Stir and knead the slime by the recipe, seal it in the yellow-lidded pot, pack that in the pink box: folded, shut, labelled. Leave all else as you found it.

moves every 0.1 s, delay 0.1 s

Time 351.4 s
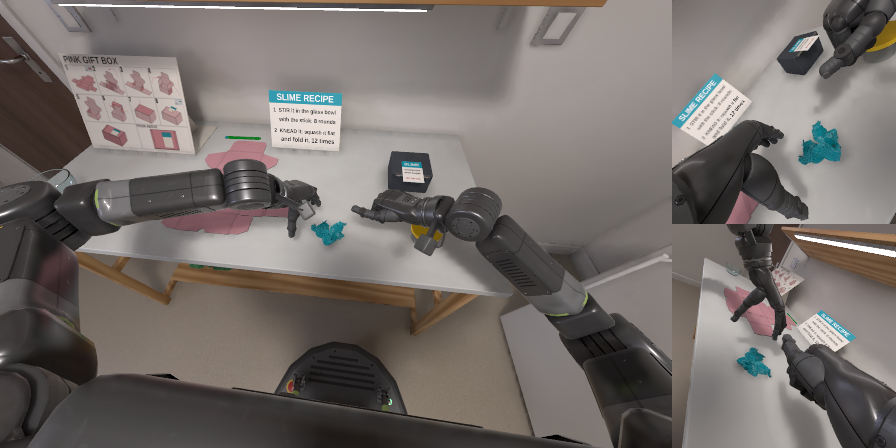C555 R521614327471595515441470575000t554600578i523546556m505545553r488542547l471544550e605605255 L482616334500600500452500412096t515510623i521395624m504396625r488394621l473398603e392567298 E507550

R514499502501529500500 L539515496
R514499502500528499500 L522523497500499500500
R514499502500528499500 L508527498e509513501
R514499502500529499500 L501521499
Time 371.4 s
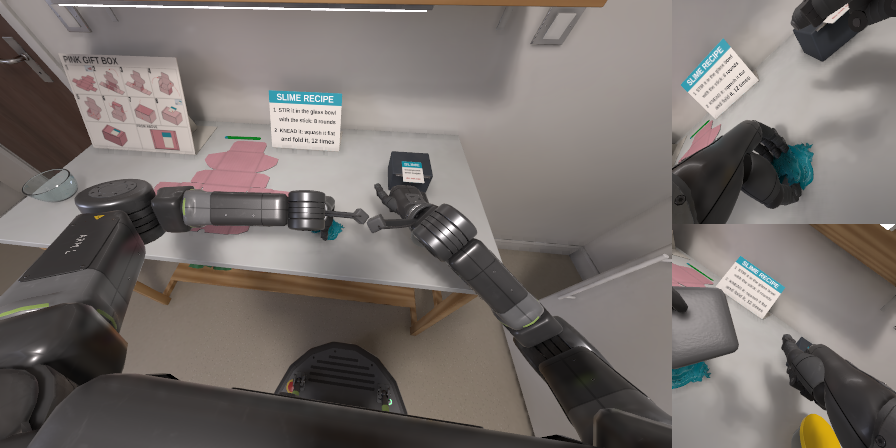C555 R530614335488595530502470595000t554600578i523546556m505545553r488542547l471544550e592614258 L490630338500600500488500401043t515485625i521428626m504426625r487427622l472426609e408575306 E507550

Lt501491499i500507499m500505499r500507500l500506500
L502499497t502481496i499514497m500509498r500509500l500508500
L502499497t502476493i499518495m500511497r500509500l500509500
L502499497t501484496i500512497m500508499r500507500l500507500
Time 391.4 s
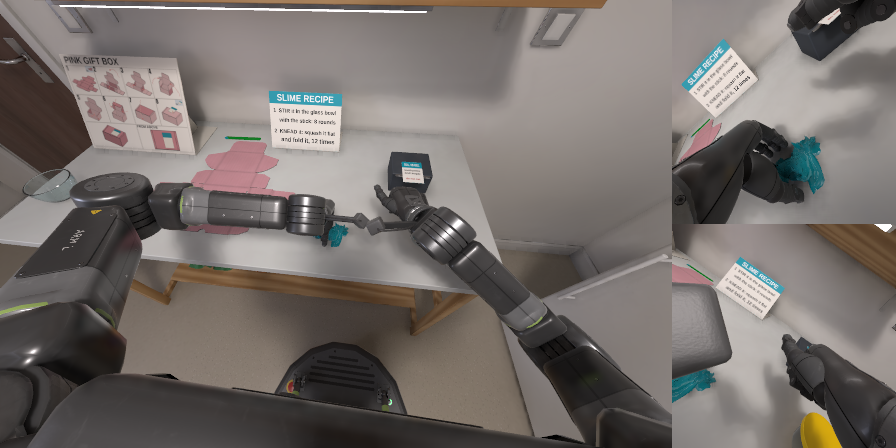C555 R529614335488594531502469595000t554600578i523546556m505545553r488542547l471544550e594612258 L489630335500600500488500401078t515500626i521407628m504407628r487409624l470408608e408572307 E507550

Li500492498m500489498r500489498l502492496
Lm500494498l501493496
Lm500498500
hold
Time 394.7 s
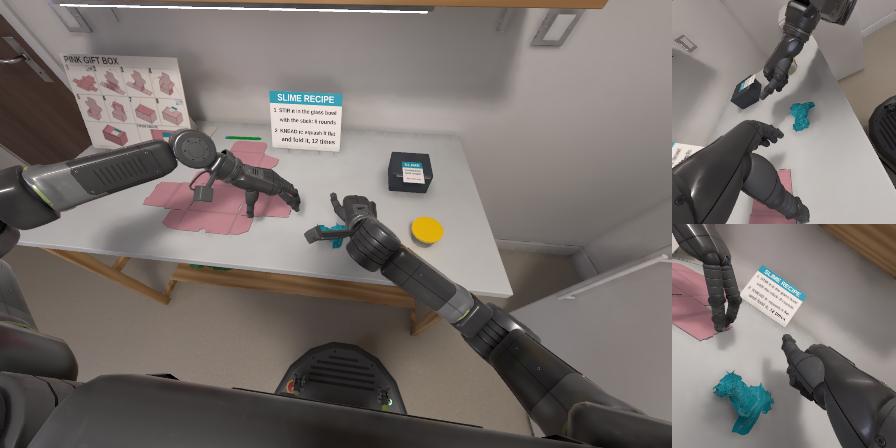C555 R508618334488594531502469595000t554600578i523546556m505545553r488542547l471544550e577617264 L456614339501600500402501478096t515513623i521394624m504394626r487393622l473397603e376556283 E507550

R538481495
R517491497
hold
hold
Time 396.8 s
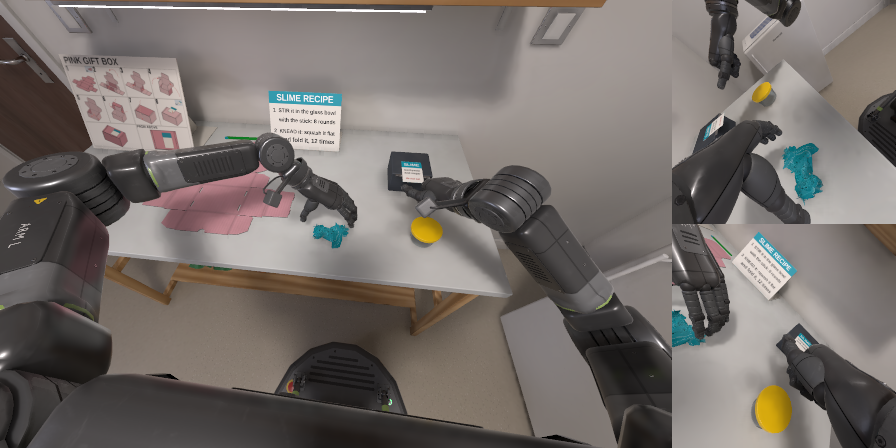C555 R547606328498600509486491599000t554600578i523546556m505545553r488542547l471544550e606600260 L492622334499600500401499512096t515517621i521389621m504389623r487388619l472391599e401563305 E507550

L499517499e501507499
hold
hold
hold
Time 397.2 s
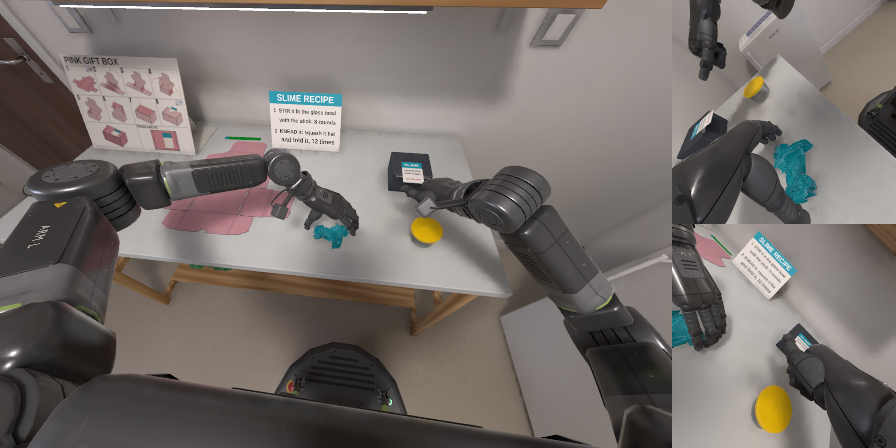C555 R547606328499600509486491599000t554600578i523546556m505545553r488542547l471544550e606601260 L492629334499600500401499512096t515517621i521389621m504389623r487388619l472391599e401565305 E507550

hold
hold
R499499499 L499499500
R498499499
L499499499
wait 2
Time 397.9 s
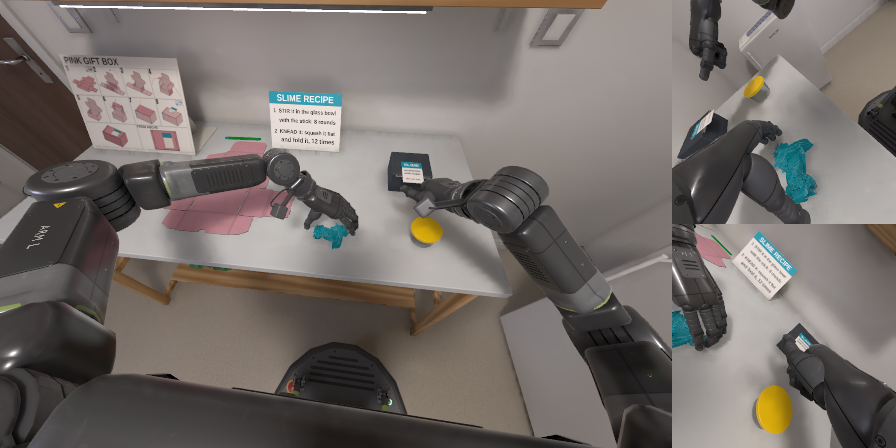C555 R547606328499600509486491599000t554600578i523546556m505545553r488542547l471544550e606601260 L492629334499600500401499512096t515517621i521389621m504389623r487388619l472391599e401565305 E507550

L500504499500501499500t500497502i500501501m500503502r500502501l500503502
L500508499t500492504i500507504m500509503r500508503l500507505
L500507499t500487503i500511504m500512502r500511503l501510506
Lt500487502i500513503m500512501r500511502l501509505
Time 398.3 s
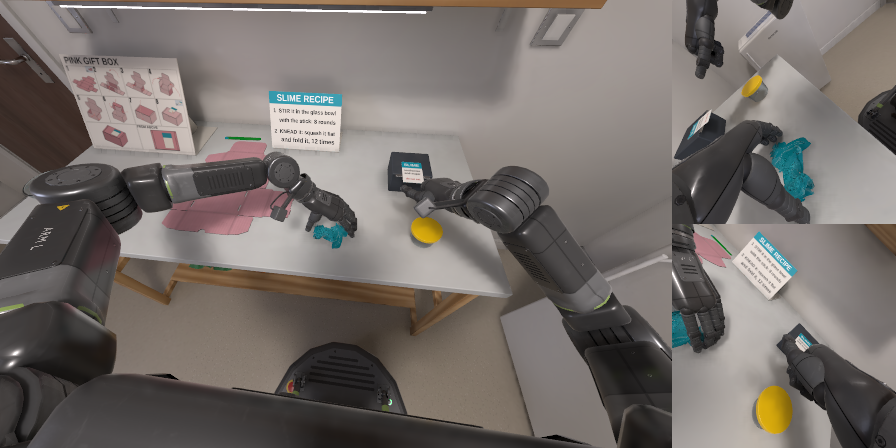C555 R547606328499600509486491599000t554600578i523546556m505545553r488542547l471544550e606601260 L492631334500600500401500512096t515510623i521394624m504395625r487395621l472397603e401567305 E507550

L500499498t500490501i500512501m500513500r500510500l501507504
L499498499t500499500i500508499m500513500r500511500l500503502
L499498499t500498500i500509499m500513500r500512500
L500497500t500493500i500512500m500512500r500512500l500504502
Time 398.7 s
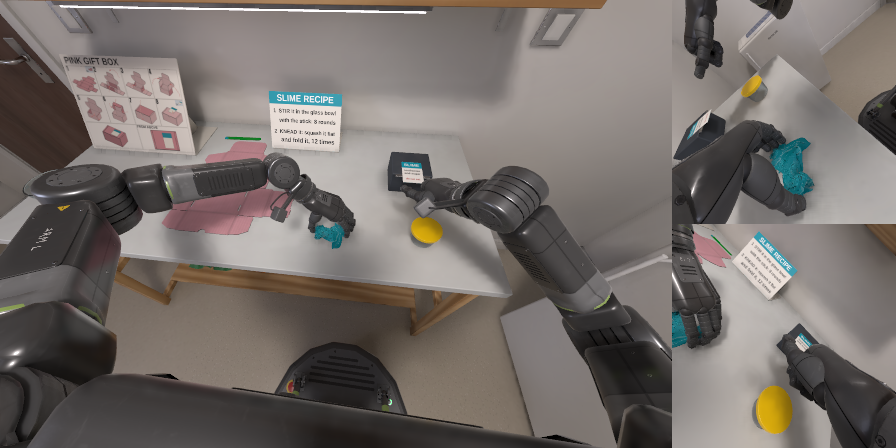C555 R547606328499600509486491599000t554600578i523546556m505545553r488542547l471544550e606601260 L492631334500600500401500512078t515503624i521409625m504410625r487409622l472403606e401566305 E507550

Lt500487500i500513500m500512500r500512500l500508503
L500498499t500488500i500511500m500510500r500510500l500511503
Lt500488500i500505500m500505500r500505500l500511502
Lt500499500i500501500m500500501r500505500l500512500
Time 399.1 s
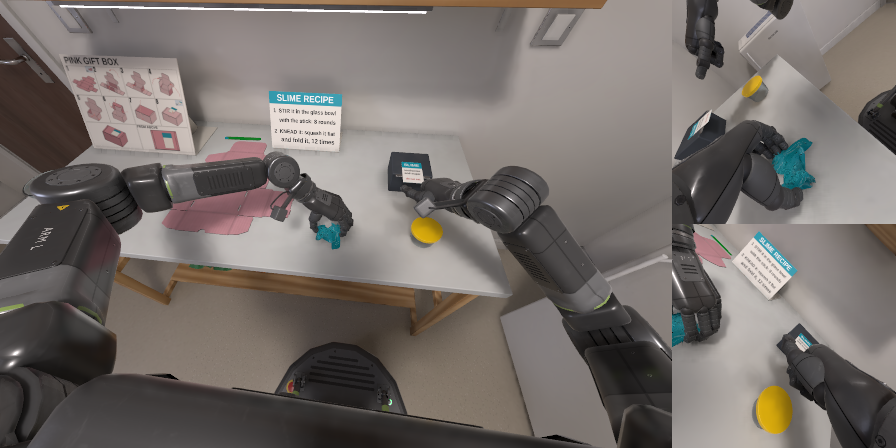C555 R547606328499600509486491599000t554600578i523546556m505545553r488542547l471544550e606601260 L492630334500600500401500512053t515490624i521422625m504422625r487422622l473415610e401566305 E507550

Lt501489500i500506500m500503500r500506500l500511500
Lt501479497i500513498m500507499
Lt502470494i500517497m500510497r500504500l500504500
Lt502475494i500515497m500511498r500506500l500506500
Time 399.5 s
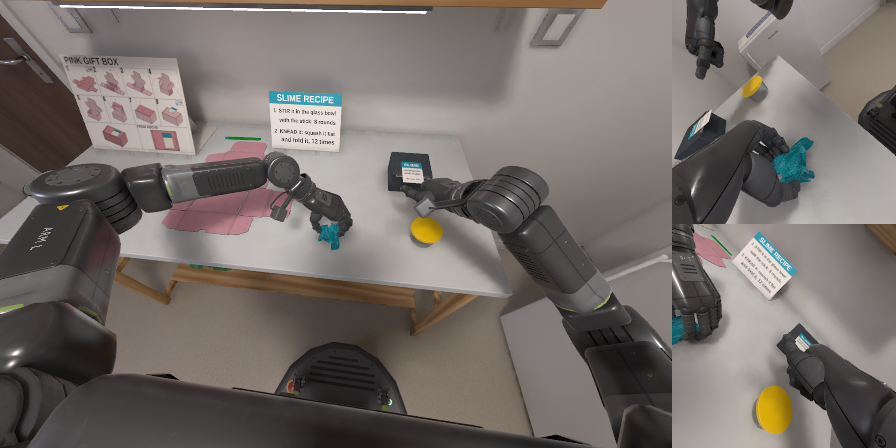C555 R547606328499600509486491599000t554600578i523546556m505545553r488542547l471544550e606601260 L492630334500600500401500512030t516474623i521432624m504426625r488427622l473425610e401566305 E507550

Lt501489498i500509499r500508500l500508500
Lt500500501i500504500m500506500r500508500l500508500
Lt499506503i500502501m500504501r500507500l500507500
Lt499506502m500504501r500505500l500505500
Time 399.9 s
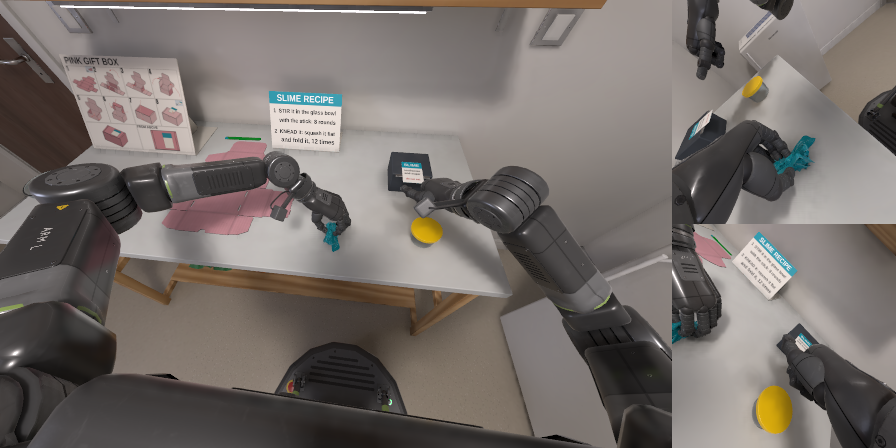C555 R547606328499600509486491599000t554600578i523546556m505545553r488542547l471544550e606601260 L492630334500600500401500512016t516466622i521438624m504433624r487435622l473433610e401566305 E507550

Lr500504500l500504500
Lt500502501m500504500r500504500l500504500
Li500501500
Lt500501500
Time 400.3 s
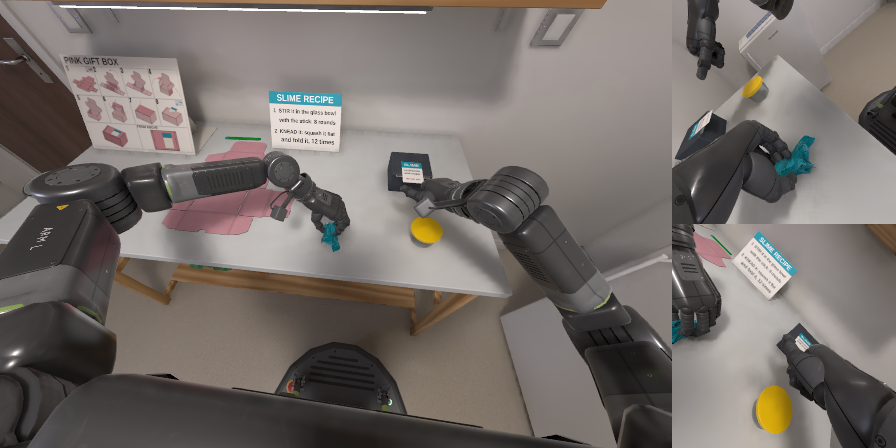C555 R547606328499600509486491599000t554600578i523546556m505545553r488542547l471544550e606601260 L492630334500600500401500512021t515473624i521438625m504436626r487442622l473440610e401566305 E507550

Lr500502500l500502500
Lm501503500
Rt500499500i500500498m500501497r500501498
Rt509492506i499491507m500498500
Rt518469522i498488535m500492522r500500501
Rt508437540i498511563m500513561r501498505l502498502
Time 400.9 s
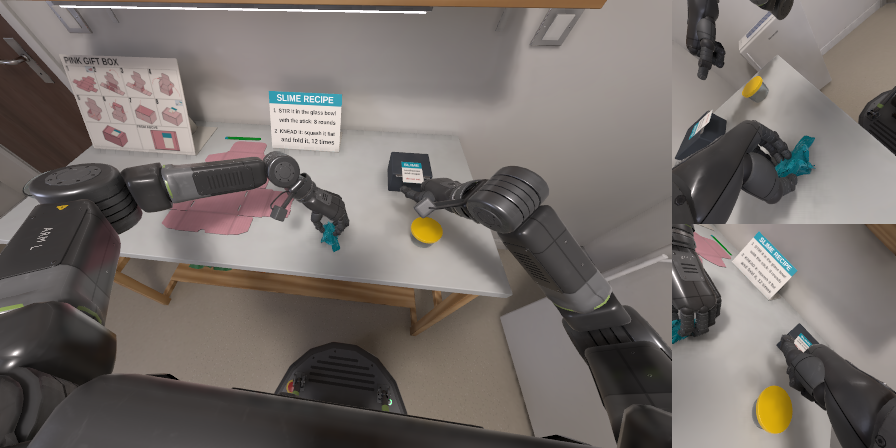C555 R547606328499600509486491599000t563592585i522536565m505540555r488542546l471544550e606601260 L492630334500600500401500512021t515474624i521438625m504437626r487443622l473441610e401566305 E507550

Rt472411541i501558562m501553570r502499512l505496506
Rt446415526i503566536m501569550r502501515l507496508
Ri503547508m501547517r501500514l505499505
Rt477475498i502519498m500520501r500500508l503500504
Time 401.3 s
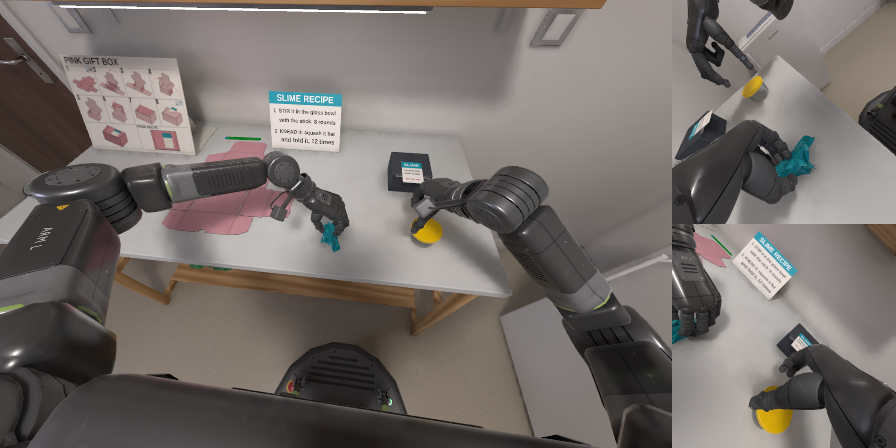C555 R547606328499600509486491599084t525497626i523596627m506597626r490541561l478539557e606601260 L492630334500600500401500512021t515474624i521438625m504437626r487443622l473441610e401566305 E507550

Rt490491497i501509497m500509499r500499505l501500503
Ri500507498
R500499500 Lm500501499
R509496503496499499500i500502500 L499499499t500504501i500496501m500496500r500495501l499495501
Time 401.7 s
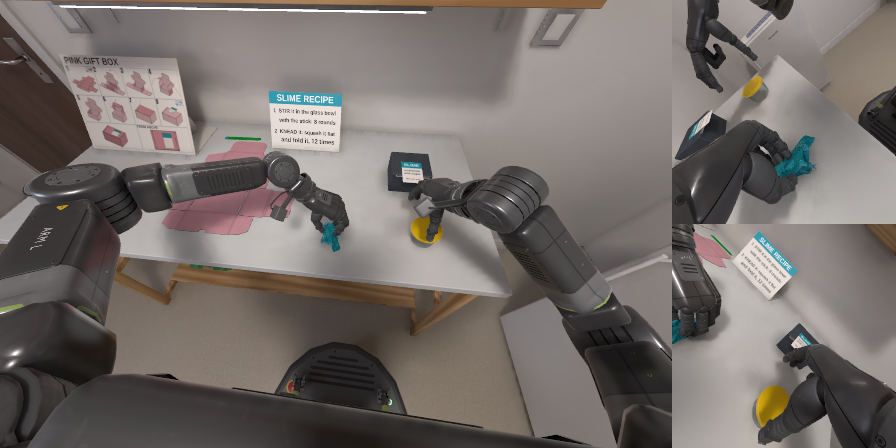C555 R547606329499600509486491599096t515488623i524606624m506606625r490540566l478539559e606601260 L492630334500600500401500512021t515474624i521438625m504437626r488443622l473441610e401566305 E507550

R521493507492499499500 L499497499t500514502i500482502m499484501r499481502l498483502
R521506507492500499500 L500493499t500524501i500472501m500472500r500468501l499473500
R511528503 L501489499t500523500i500472500m500477500r500468499l500475498
R502530499 L500481499i500482499m500484499l500481496
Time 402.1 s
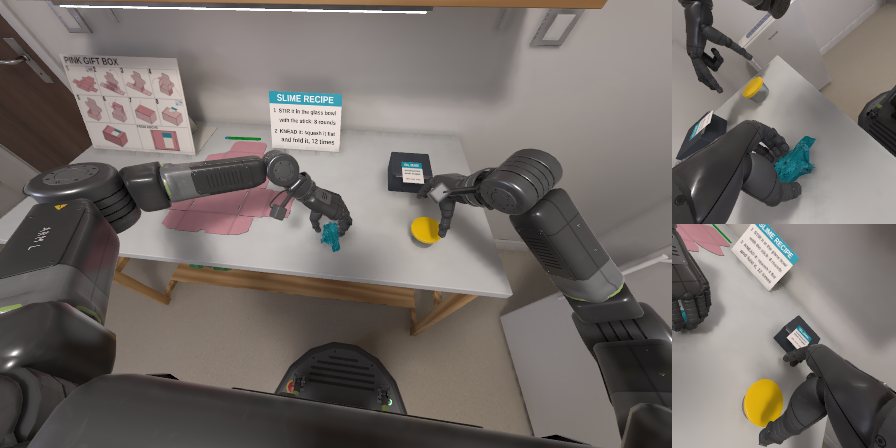C555 R554610331500600499486501599096t515488623i524606624m506606625r490540566l478539560e608599259 L492628334500600500401500513066t515494625i521413626m504413626r487414623l471416610e401565304 E507550

R500515498 L498473499i500493499m500493499l501489497
L496472499499495499500l501493498
L493477498496489498500e487488494
L490484498493482497500e482490490
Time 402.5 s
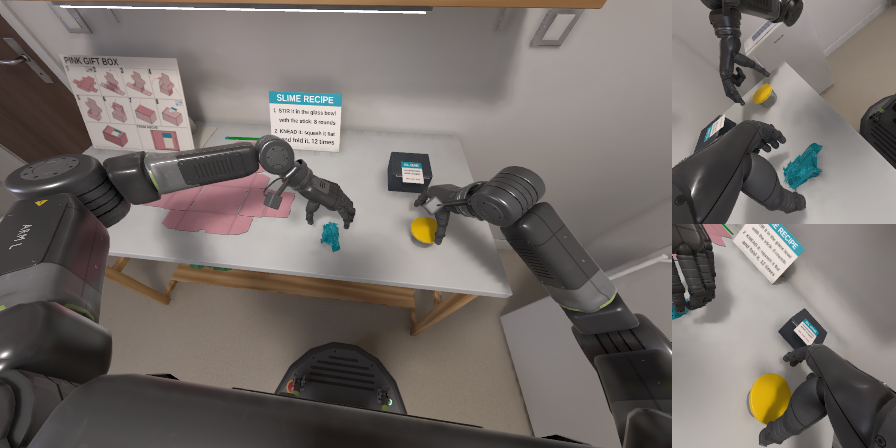C555 R554614330500600500486500599096t515488623i524606624m506606625r490540566l478539560e608601257 L490618333502600498400502505080t515501625i521406625m504406625r487406622l472405607e397560303 E507550

L488488498491476496500e480493487
L488490497490473495500e479493485
L487492497490473495500
L486493497490472495500
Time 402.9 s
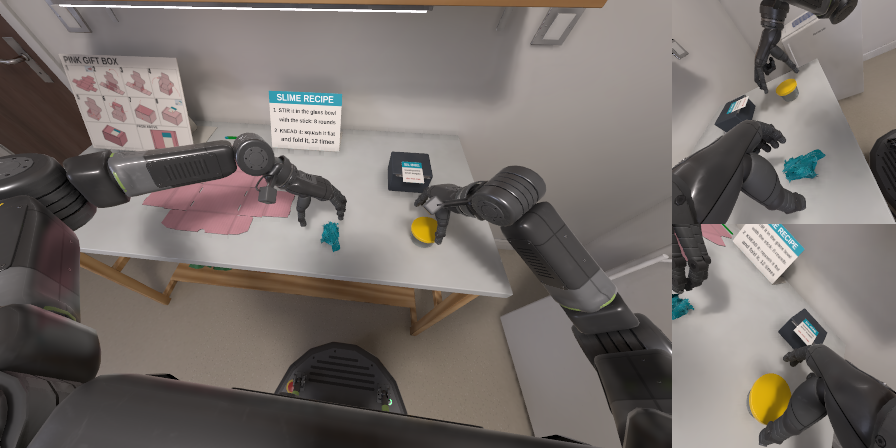C555 R554614330500600500486500599096t515488623i524606624m506606625r490540566l478539560e608600257 L486614332511598486405506469080t515501625i521406625m504406625r487406622l472406607e389557297 E507550

L485492496489472495500
L485492496489473495500
L486492496490473495500
L486492496490473495500
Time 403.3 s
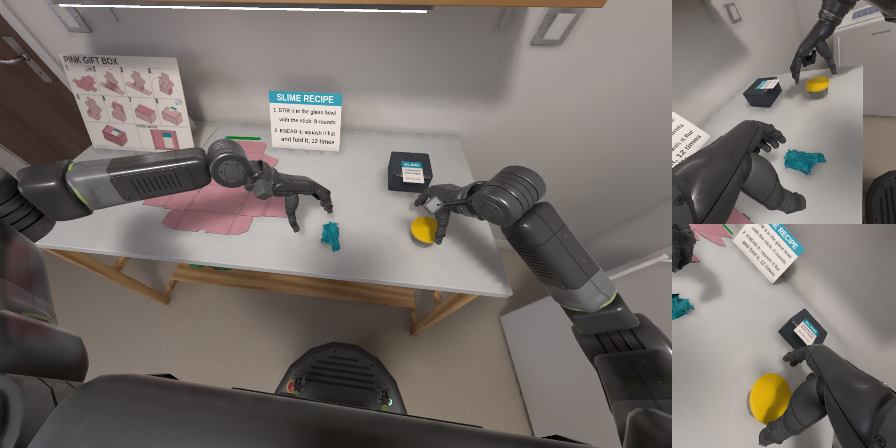C555 R554614331500600500486500599096t515488623i524606624m506606625r490540566l478539560e608600257 L480611331525594479425505434080t515501625i521406625m504406625r487406622l472406607e381556289 E507550

L486492495489472495500
L490494496492480496500
hold
L500499499499498500500
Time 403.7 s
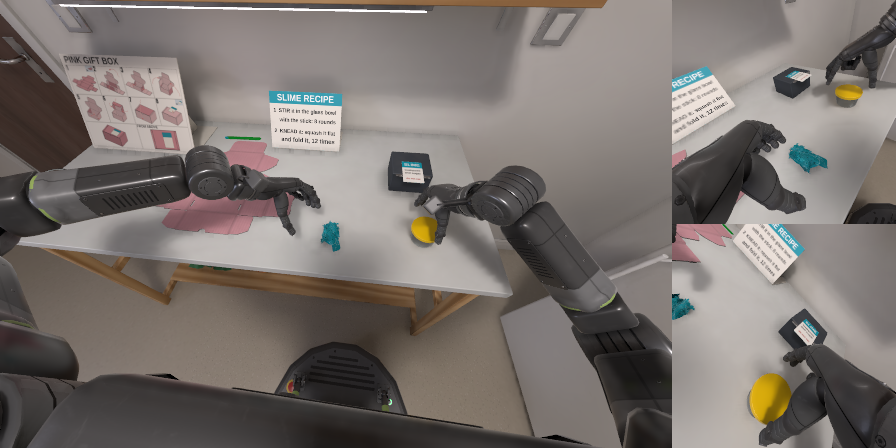C555 R554614331500600500486500599096t515488623i524606624m506606625r490540566l478539560e608601257 L476608330537590478447501415080t515501625i521406625m504406625r487406622l472406607e376555284 E507550

hold
hold
hold
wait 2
R503514500t500508501i500495501m500497500
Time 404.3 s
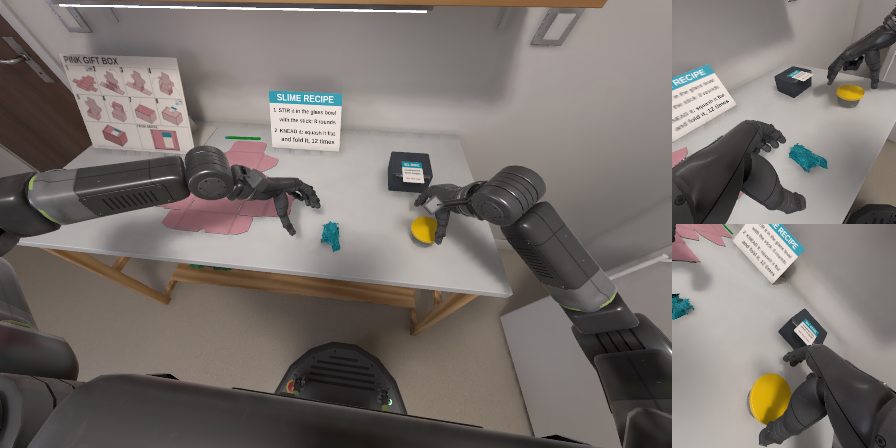C555 R554614331500600500486500599096t515488623i524606624m506606625r490540566l478539560e608601257 L477608330536590477447500415080t515501625i521406625m504406625r487406622l472406607e376555284 E507550

R506526501t500510501i500492501m500495500
R505522500t500510501m500494500
R502507500501500500500t500507500i500495500m500494500
Rt500507500i500495500m500494500
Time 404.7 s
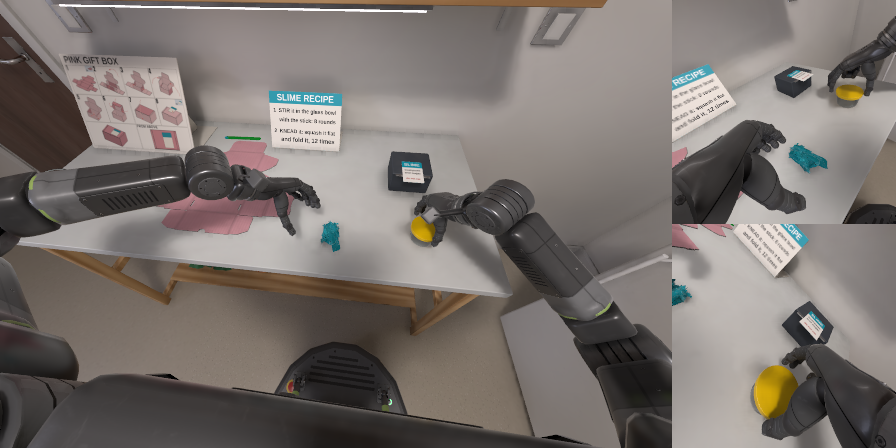C555 R555622331500600500486500599085t515499624i524597625m506600625r490540566l478539560e609603253 L477608330536590477447500415080t515501625i521406625m504406625r487406622l472406607e376555284 E507550

Rt500507500i500495500m500494500
Rt500507500i500495500m500495500
Rt500502500i500499500m500495500
Rt500503500i500499500m500499500
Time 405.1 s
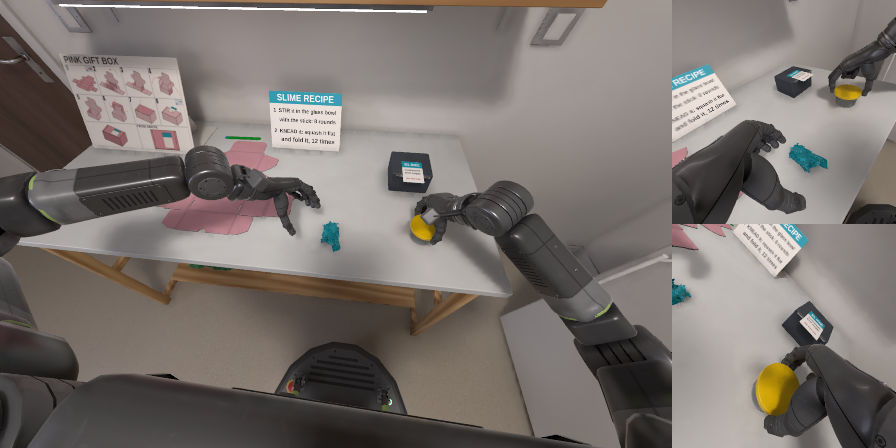C555 R555622331500600500486500599077t515503624i524594625m506594625r490540566l478539560e609603253 L477608330536590477447500415080t515501625i521406625m504406625r487406622l472406607e376555284 E507550

Rt501517500i499492501m500493500r500500498l501500499
Rt502531498i499485501m500487500r500500497l501500497
Rt503540494i499479500m500481498
Rr500500497
Ri498478500m500481498r500500497l501500498
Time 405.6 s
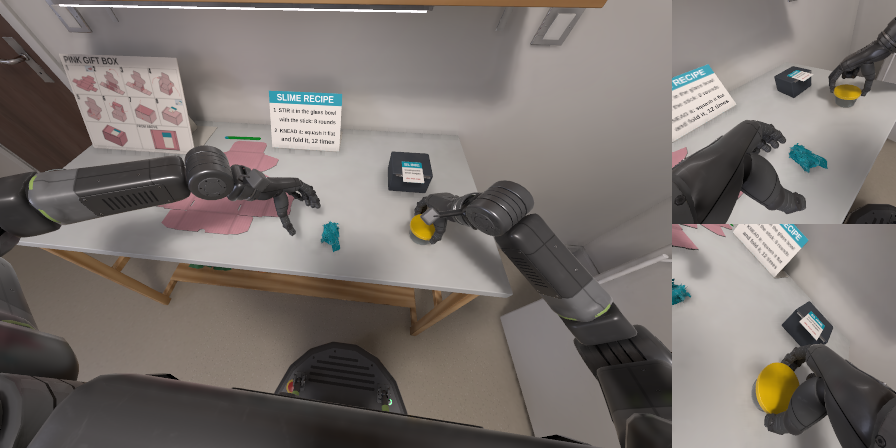C555 R556622331500600500486500599073t515506624i524594625m506593625r490540563l479539557e609603253 L477608330536590477447500415080t515501625i521406625m504406625r487406622l472406607e376555284 E507550

Rt502538493l501500498
Rr500500497l500500498
Rr500500497l500500498
hold
Rt503538493r500501497l500501498
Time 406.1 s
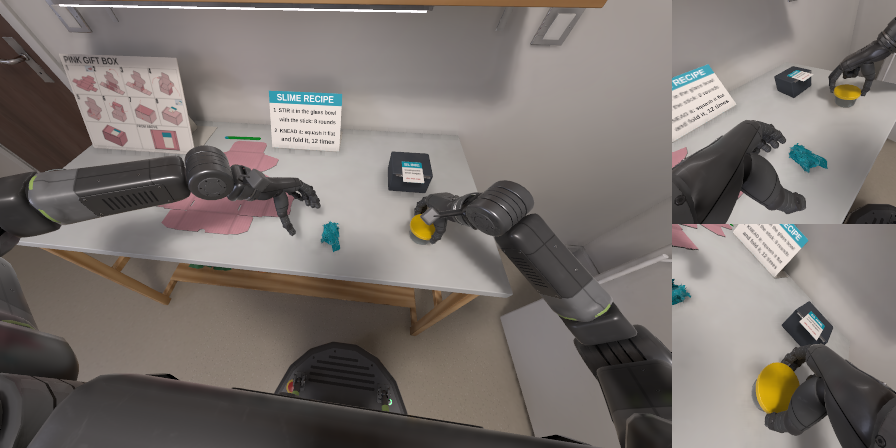C555 R555622331500600500486500599073t514506624i524594625m506594625r490540559l479540554e609603253 L477608330536590477447500415080t515501625i521406625m504406625r487406622l472406607e376555284 E507550

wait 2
Rr500501499l500501499 Li500499500
Lt500502500i500496500m500498500r500507499l500501500
Lt500506499i501494500m501494500r501530492l502519503
Rr499501499l500501499 Lt500510499i502494500m502490500r502549470l506546491
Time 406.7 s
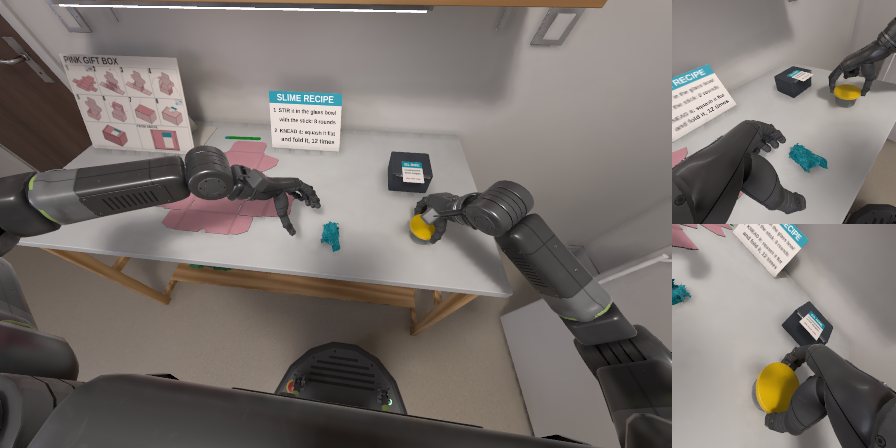C555 R555622331500600500486500599073t514506624i524594625m506594625r490541557l478541552e609603253 L477608330536590477447500415083t515502625i521403625m504405625r487410621l473408608e376555284 E507550

Lt500509499i502493499m502490500r502543453l506554465
Lr502524454l503533453
Li501496499l501510465
Ll500499484
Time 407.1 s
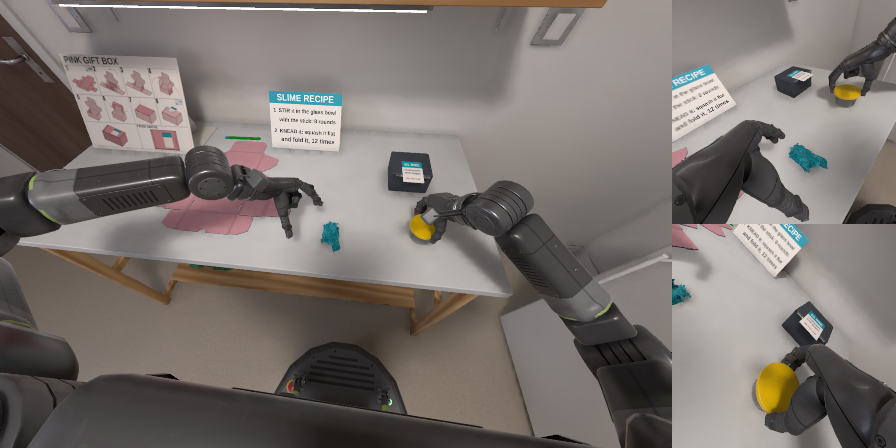C555 R555622331500600500486500599073t514506624i524594625m506594625r490542556l478542551e609603253 L477608330536590477447500415096t515512623i523396625m506394625r490459572l478463570e376555284 E507550

Ll501500497
Lr500500499l501500498
L505500498500497499500i500501500m500501500l501500498
L521500496499488495500e506513507
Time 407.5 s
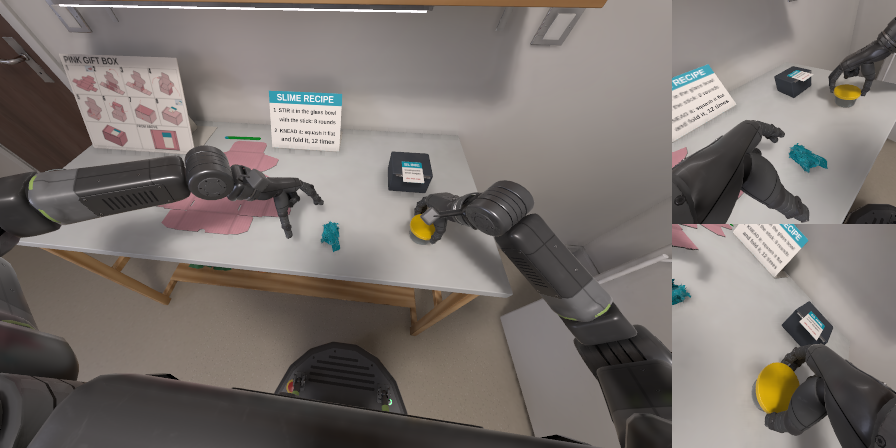C555 R555622331500600500486500599073t514506624i524594625m506594625r490542556l478542551e609603253 L477608330537590478447500415096t515512623i524394624m506394625r490460567l479462563e377555284 E507550

L537501493498480491500l500500498e515529514
L546501492497475488500e522537519
L548500492497473487500
L548500492497473487500l500499499
